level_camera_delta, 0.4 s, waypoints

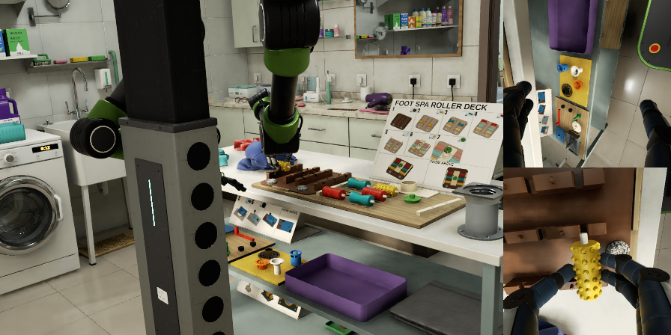R 76 433 1816, 0 100 0, -76 0 -65, 28, tips 0 -23 145, 12 22 146, -12 22 146. L -114 502 1610, 41 85 35, -64 53 -55, 126, tips 0 75 145, 12 -74 147, -12 -74 147. Base. Camera 509, -2 24 97, 100 7 0

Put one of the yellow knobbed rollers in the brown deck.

R501525499500500500485t500515495i500487496m500488496 L500500500500500500500i500500500m500500500 B500500500
